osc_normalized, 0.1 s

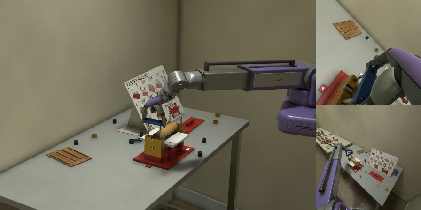R 638 445 1055, -1 -10 -100, 98 -18 0, 80, tips 15 -3 122, 24 93 122, 6 92 123, -8 29 64, -17 31 56. Base. Camera -39 2283 1800, 32 -89 -32, -94 -34 1

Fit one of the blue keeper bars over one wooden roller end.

[-0.001, -0.001, -0.009, 0.048, -0.019, 0.000, -0.40, 0.000, 0.000, 0.000, 0.000, 0.000, 0.000, 0.000, 0.000, 0.000, 0.000, 0.000, 0.000, 0.000, 0.000, 0.000, 0.000, 0.000, 0.000]
